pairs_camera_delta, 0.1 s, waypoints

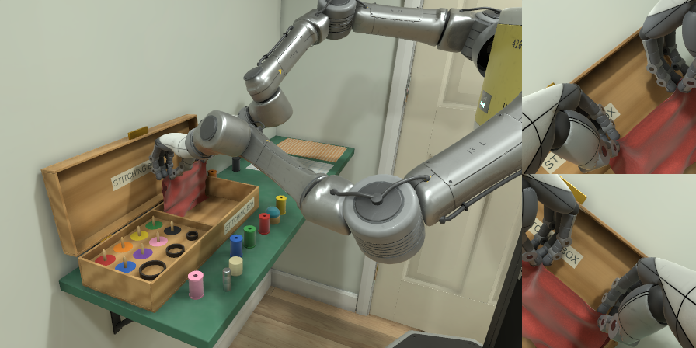R -154 -45 1015, -42 79 44, -88 -48 2, 0, tips 18 47 132, 25 61 135, 6 64 135, -12 57 131. L -211 1 904, -35 73 58, 72 61 -34, 0, tips 18 -48 132, 24 -62 135, 7 -60 134, -11 -58 132. Base. Camera 498, 3 -92 -39

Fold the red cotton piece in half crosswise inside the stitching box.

R: position x=+10 y=+9 z=-2 rotation rx=+0.0 ry=-0.3 rz=+0.7 thumb thumb_x=+0 thumb_y=+9 thumb_z=-3 index index_x=-1 index_y=-8 index_z=-3 middle middle_x=+1 middle_y=-4 middle_z=-2 ring ring_x=+0 ring_y=+1 ring_z=+0 | L: position x=+10 y=+9 z=-3 rotation rx=+0.2 ry=-0.2 rz=+0.4 thumb thumb_x=+0 thumb_y=-9 thumb_z=-4 index index_x=-1 index_y=+8 index_z=-3 middle middle_x=+0 middle_y=+2 middle_z=-1 ring ring_x=+0 ring_y=+0 ring_z=+0
